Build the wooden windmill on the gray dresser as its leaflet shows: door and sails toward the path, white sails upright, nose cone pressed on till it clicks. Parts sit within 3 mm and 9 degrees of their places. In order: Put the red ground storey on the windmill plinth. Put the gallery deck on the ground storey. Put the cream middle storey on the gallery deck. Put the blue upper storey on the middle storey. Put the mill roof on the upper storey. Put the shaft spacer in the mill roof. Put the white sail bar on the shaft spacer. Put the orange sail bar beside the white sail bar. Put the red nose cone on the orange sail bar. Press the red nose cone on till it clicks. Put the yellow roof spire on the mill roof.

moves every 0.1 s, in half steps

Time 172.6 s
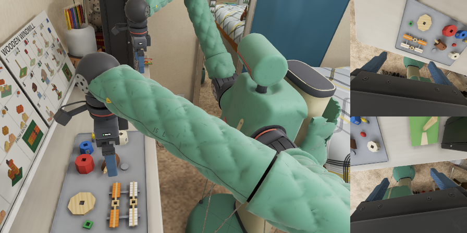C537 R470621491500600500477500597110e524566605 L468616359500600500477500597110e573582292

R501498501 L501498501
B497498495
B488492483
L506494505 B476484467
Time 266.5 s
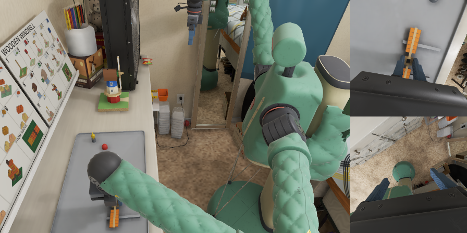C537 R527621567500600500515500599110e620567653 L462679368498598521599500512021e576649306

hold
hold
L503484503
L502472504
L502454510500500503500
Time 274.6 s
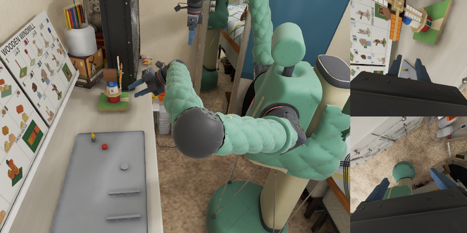C537 R527621568500600500515500599110e620567653 L461650482416554501554584507036e521597359

L492518435503494465500e525528450
L490516438503494465500
L488516437502494463500
L485518437503496465500
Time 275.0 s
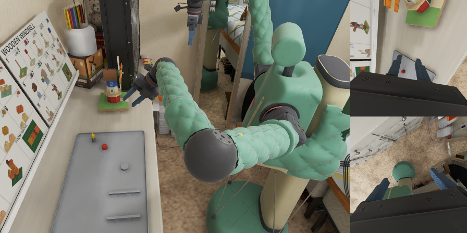C537 R527621567500600500515500599110e620566653 L458654468434575499574566511036e527603348

L481518435503494465500
L480518437502494466500e509524479
L477518437502494466500e505522483
L473518439502494466500e500520489
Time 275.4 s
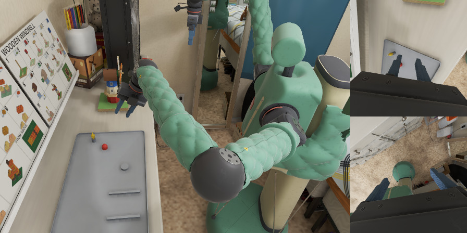C537 R527621567500600500515500599110e620567653 L453659454456590498589543516036e531609341

L468518437502494466500
L467518436503494465500
L464520436503494465500
L463520440502496469500e480516509
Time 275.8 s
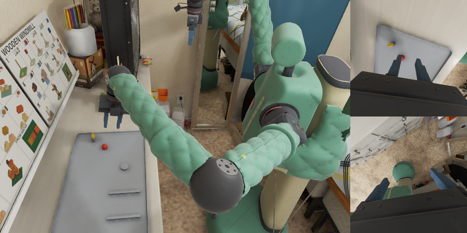C537 R527621567500600500515500599110e620566653 L445664440482598499596517520036e530614339

L469524449501496473500e481512512
L478528460501496479500
L488526478501498487500
L495520490500498494500
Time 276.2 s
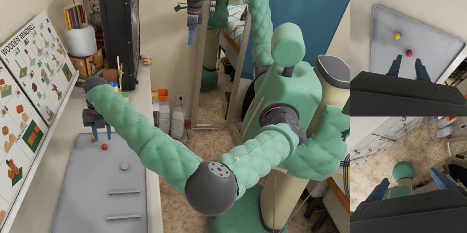C537 R527621567500600500515500599110e620567653 L440670431499600501597501522036e528618339

L501508499
hold
hold
L501498501
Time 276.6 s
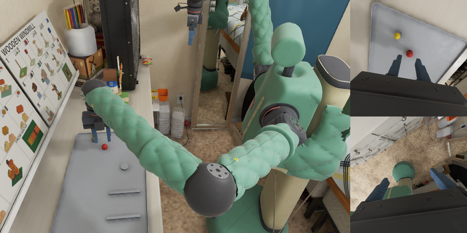C537 R527621567500600500515500599110e620567653 L439671430500600500597500523036e528618339

L501498501
hold
L503496503
L503496506
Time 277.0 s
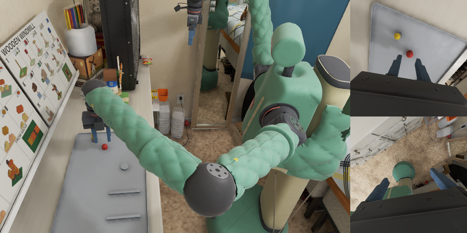C537 R527621567500600500515500599110e620567653 L439672431499600500597500523036e528618339

hold
L502496504
hold
hold
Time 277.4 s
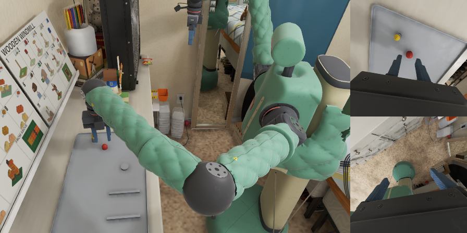C537 R527621567500600500515500599110e620567653 L439672431499600500597500523036e527618340

L504508501
L506520500
L506532500499500499500
L504538501e487508507
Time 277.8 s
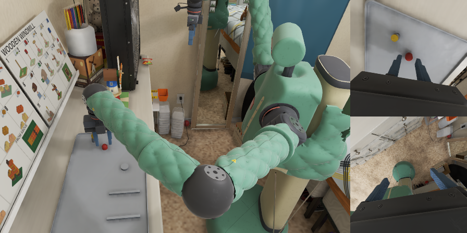C537 R527621567500600500515500599110e620567653 L440677431500600500597500523036e527620339

L503532503
L504520501
hold
hold
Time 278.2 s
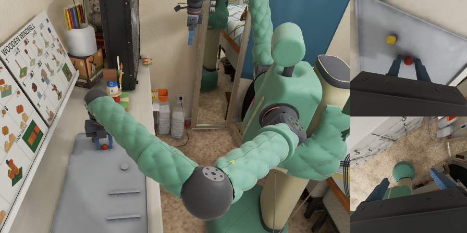C537 R527621567500600500515500599110e620566653 L440682431500600500597500523036e527621339

L501496501500500500476
hold
hold
hold
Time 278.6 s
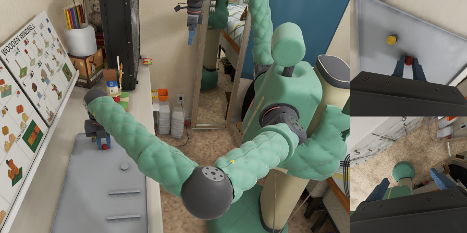C537 R527621567500600500515500599110e620566653 L440682431500600500597500523021e526621339

hold
hold
L501486501
L501474501
L506456505500500503500
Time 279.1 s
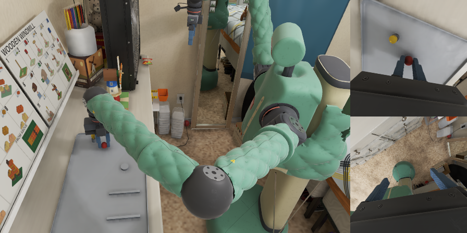C537 R527621567500600500515500599110e620566653 L440678431500600500597500523021e527620339

L510442512502500507500e500478508
L522442535500496517500
L536452556501494528500
L542462567502494535500
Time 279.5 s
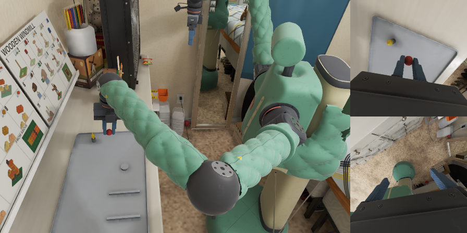C537 R527621567500600500515500599110e620566653 L445667440484599500595515526021e529616339

L540468568504494534500e504480507
L539472570504492534500e499474513
L536474567504492534500e493478516
L532472566504494534500e489474523
